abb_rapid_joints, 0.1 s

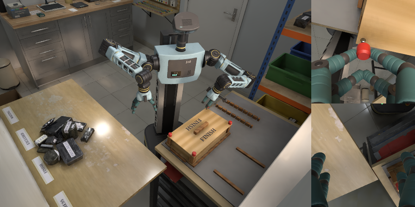R joints -4 122 13 126 -60 78 127, 364 -304 1006, 0 0 -100, 0 100 0, 112, tips 19 -66 131, 19 66 131, -19 66 131, -19 -66 131. L joints 60 49 -54 127 -80 102 30, 320 114 940, -25 -24 -94, 70 -71 0, 15, tips 19 16 129, 19 -15 130, -19 -5 127, -19 5 127. Torso joints 641. Base. Camera 1281 -470 1850, -73 19 -65, 22 97 3
T_ROB_R: MoveAbsJ [-3.8,121.5,12.7,125.8,-59.6,78.1,127.2], vmax, fine, tool0;
T_ROB_R: g_MoveTo 111.7;
T_ROB_R: Set_thumb [18.6,-65.8,131.2];
T_ROB_R: Set_index [18.6,65.7,131.2];
T_ROB_R: Set_middle [-18.6,65.7,131.2];
T_ROB_R: Set_ring [-18.6,-65.7,131.2];
T_ROB_L: MoveAbsJ [59.7,48.8,-54.3,126.7,-80.4,101.6,30.0], vmax, fine, tool0;
T_ROB_L: g_MoveTo 14.7;
T_ROB_L: Set_thumb [19.2,15.8,129.4];
T_ROB_L: Set_index [18.6,-15.0,129.6];
T_ROB_L: Set_middle [-18.6,-4.7,126.8];
T_ROB_L: Set_ring [-18.6,5.1,126.7];
Set_torso [641.4];
Set_base [0.0,0.0,0.0];

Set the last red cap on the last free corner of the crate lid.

T_ROB_L: MoveAbsJ [58.2,49.3,-55.2,126.8,-82.1,100.3,29.0], vmax, fine, tool0;
T_ROB_L: g_MoveTo 0.0;
T_ROB_L: Set_thumb [19.0,-7.2,118.4];
T_ROB_L: Set_index [18.6,21.7,106.3];
T_ROB_L: Set_middle [-18.6,20.3,108.8];
T_ROB_L: Set_ring [-18.6,-19.9,109.7];
Set_base [0.0,0.1,0.0];
